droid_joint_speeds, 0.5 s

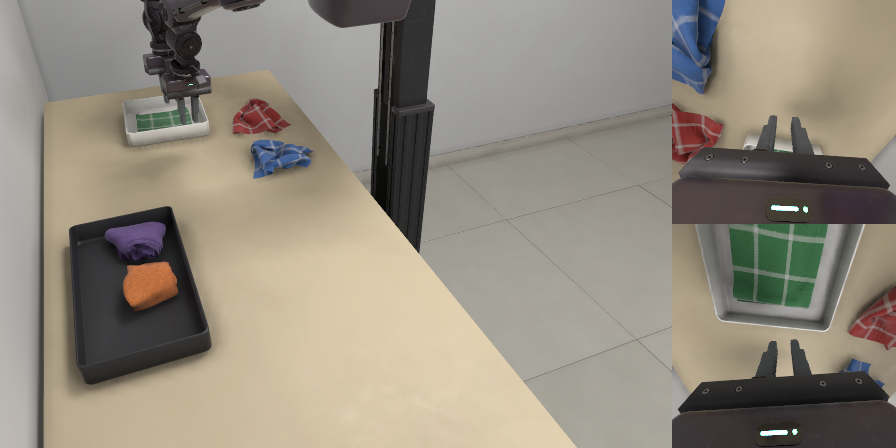R joints 80 47 -102 91 -65 -3 35, 497 -219 130, 3 14 -99, -99 -13 -5, 19. L joints 86 3 -111 78 -61 -2 84, 477 -71 132, 7 -11 -99, 99 14 6, 20. Torso joints 847. Base. Camera 631 1337 803, -30 -75 -60, -93 37 0

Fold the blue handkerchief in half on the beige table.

[0.00, 0.02, 0.00, 0.01, 0.01, 0.00, -0.01, 0.83, 0.00, -0.02, 0.00, -0.01, -0.01, 0.00, 0.01, 0.82, 0.000, 0.001, 0.004, 0.006]
